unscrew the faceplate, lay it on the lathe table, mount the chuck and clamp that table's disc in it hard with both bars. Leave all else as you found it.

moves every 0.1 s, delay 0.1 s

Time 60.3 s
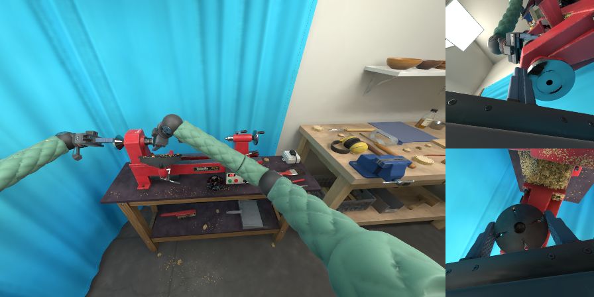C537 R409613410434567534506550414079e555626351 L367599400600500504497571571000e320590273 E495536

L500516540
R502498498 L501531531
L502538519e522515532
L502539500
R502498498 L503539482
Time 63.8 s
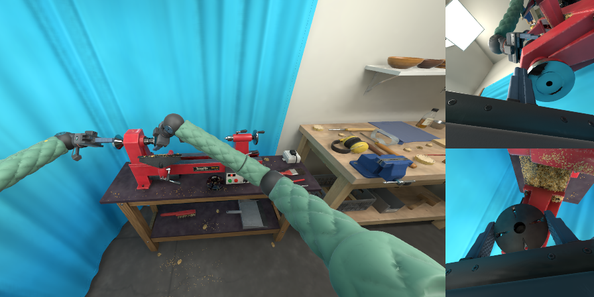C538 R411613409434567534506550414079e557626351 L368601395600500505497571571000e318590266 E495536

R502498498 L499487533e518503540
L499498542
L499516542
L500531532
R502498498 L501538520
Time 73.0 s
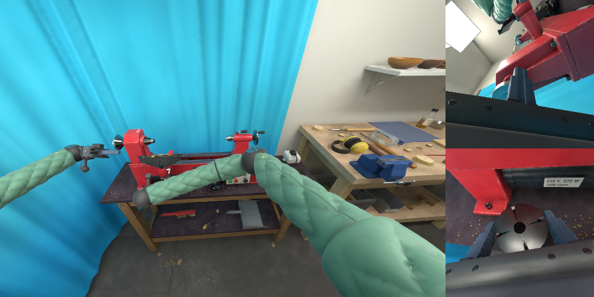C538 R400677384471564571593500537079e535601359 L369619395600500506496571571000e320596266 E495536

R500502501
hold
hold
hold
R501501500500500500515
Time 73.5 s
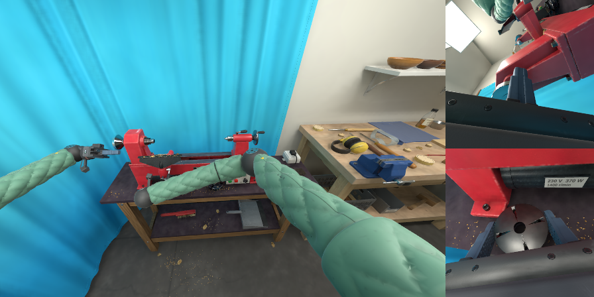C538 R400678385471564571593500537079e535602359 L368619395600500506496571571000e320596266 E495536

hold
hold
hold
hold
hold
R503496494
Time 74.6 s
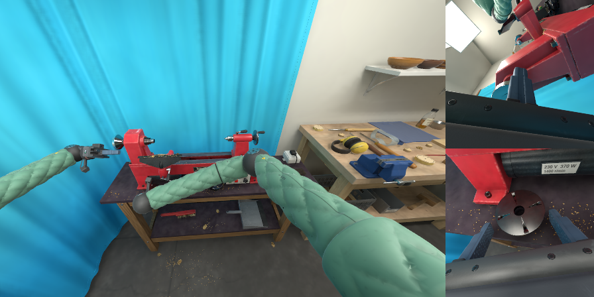C538 R403676374471564571593500537094e538602359 L368619395600500506496571571000e320596266 E495536

R537493457500508500505
R547493460500511500500
R555493471500511499500
R562494483500509499500
R567495494500508500500
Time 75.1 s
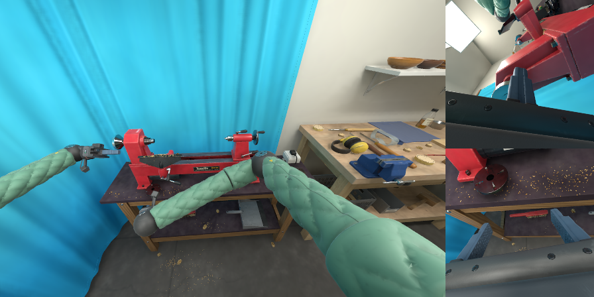C538 R427673355483564575597500522099e553606360 L368619395600500506496571571000e320596266 E495536

R568496500500508500500
R568495504501507500503e553493501
R566494507501506500500
R563493513502505500503
R556492521503504500500
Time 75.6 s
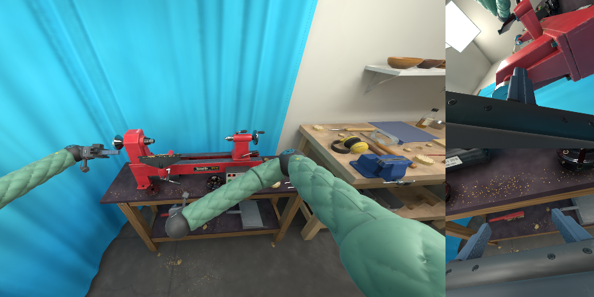C538 R462671357492564577599501510104e582603360 L368619395600500506496571571000e320596266 E495536

R548490528505503500503
R542488533506502500500
R533488531506500500500e531480497
R526490526505500500500e523482498
R517493517504500500500
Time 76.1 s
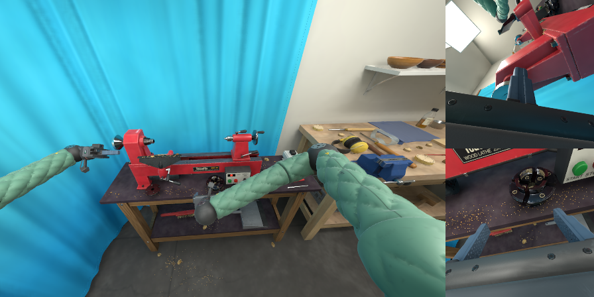C538 R484666372494556583600500507107e603592358 L368619395600500506496571571000e319596266 E495536

R508496507
R502498501
hold
hold
hold
hold
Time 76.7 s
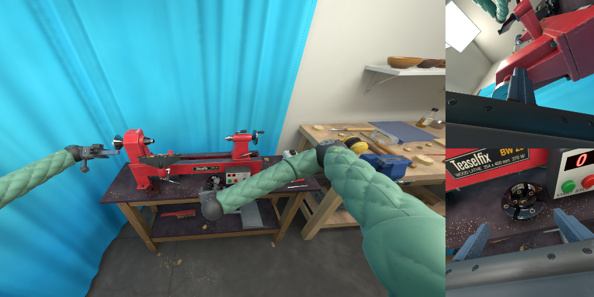C538 R487665376494554584600500507107e605591358 L368619395600500506496571571000e319596266 E495536

R500499499
hold
R500499499
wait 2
R501499503498504500471
R501499509497508500500
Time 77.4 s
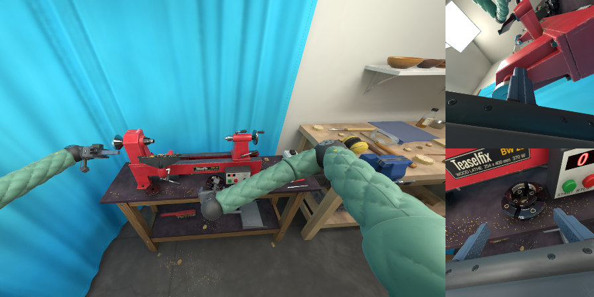C538 R487665377496555583600500505102e604592358 L368619395600500506496571571000e319596266 E495536

R501499514495511500500
R502500517494513501500
R502500518494513501500
R503501519495512501500
R503501517497508500500
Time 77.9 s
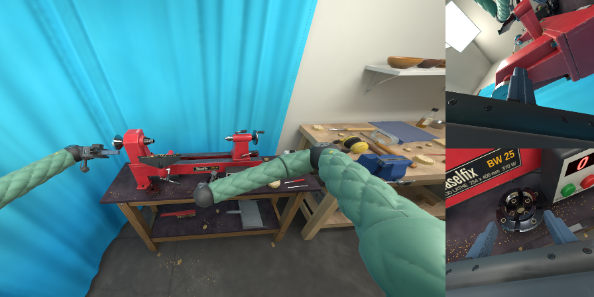C538 R487666386513563576599500483078e600595358 L368619395600500506496571571000e319596266 E495536

R504503516499504500500
R504504515
R505504514
R504503511500500500500
R503502508
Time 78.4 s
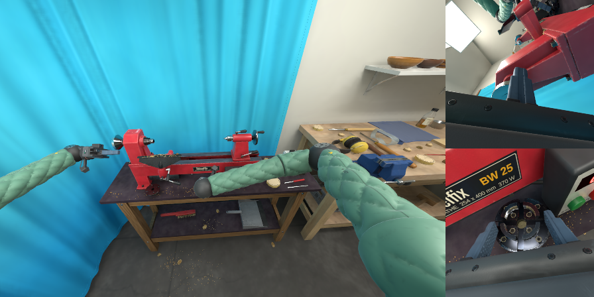C538 R489668394516564575598500479078e600595358 L368619395600500506496571571000e319596266 E495536

R502500505
R501499501
hold
R500499498500500500460
R501498499500500500460
R501498499500500500460
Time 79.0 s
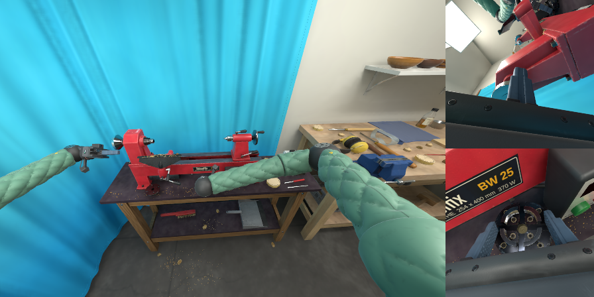C538 R489669395516564575598500479070e600595358 L368619395600500506496571571000e319596266 E495536

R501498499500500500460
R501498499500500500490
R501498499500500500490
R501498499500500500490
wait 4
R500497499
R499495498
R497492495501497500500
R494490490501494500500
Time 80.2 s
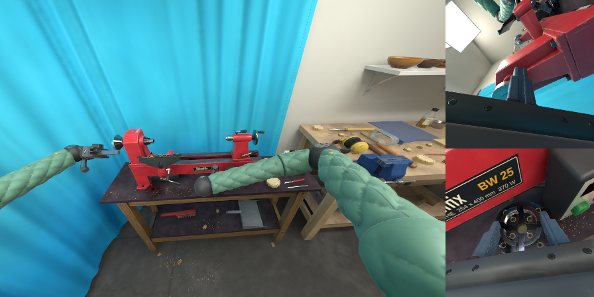C538 R488669395516565575598499479065e600595358 L368619395600500506496571571000e319596266 E495536

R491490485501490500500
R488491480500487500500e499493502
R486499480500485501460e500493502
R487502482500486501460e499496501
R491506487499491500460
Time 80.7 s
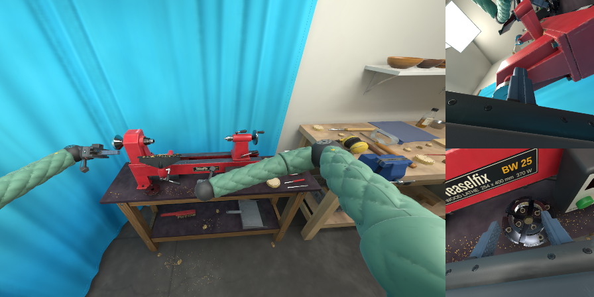C538 R482666387499564577600500501053e601591359 L368619395600500506496571571000e319596266 E495536

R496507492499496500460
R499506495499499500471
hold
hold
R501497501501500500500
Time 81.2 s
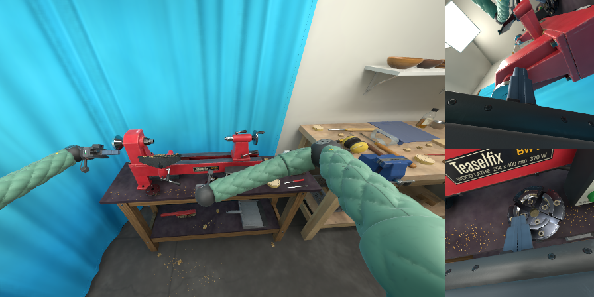C538 R480668384495564577600499507000e601592359 L368620395600500506496571571000e319596266 E495536

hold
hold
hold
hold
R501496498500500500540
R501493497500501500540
